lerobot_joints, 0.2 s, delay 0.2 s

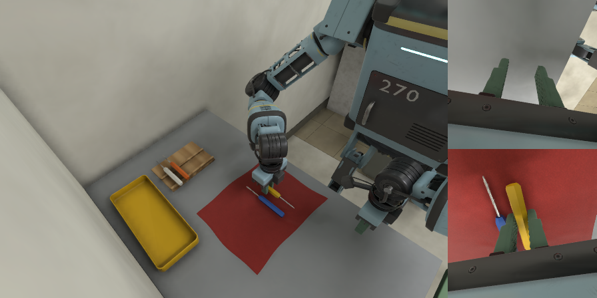R joints 42 37 -45 109 47 -101 140, 394 -225 31, -1 0 -100, -100 3 1, 17. L joints 94 23 -106 116 74 -76 3, 339 59 89, 0 0 -100, -100 3 0, 40. Torso joints 493. Base. Camera 806 45 772, -44 -50 -74, -71 71 -6
{"right_j1.pos": 41.8, "right_j2.pos": 37.5, "right_j3.pos": -45.2, "right_j4.pos": 109.3, "right_j5.pos": 46.8, "right_j6.pos": -101.3, "right_j7.pos": 139.9, "right_grip.pos": 15, "left_j1.pos": 94.4, "left_j2.pos": 23.4, "left_j3.pos": -105.7, "left_j4.pos": 115.5, "left_j5.pos": 73.6, "left_j6.pos": -76.5, "left_j7.pos": 3.4, "left_grip.pos": 36, "t1.pos": 492.9, "forward.pos": 0.0, "left.pos": 0.0, "turn_left.pos": 0.0}

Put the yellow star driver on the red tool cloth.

{"right_j1.pos": 40.5, "right_j2.pos": 36.6, "right_j3.pos": -46.2, "right_j4.pos": 106.9, "right_j5.pos": 44.8, "right_j6.pos": -98.6, "right_j7.pos": 139.0, "right_grip.pos": 26, "left_j1.pos": 94.4, "left_j2.pos": 23.3, "left_j3.pos": -105.6, "left_j4.pos": 115.3, "left_j5.pos": 73.7, "left_j6.pos": -76.4, "left_j7.pos": 3.3, "left_grip.pos": 36, "t1.pos": 492.9, "forward.pos": 0.0, "left.pos": 0.0, "turn_left.pos": 0.0}
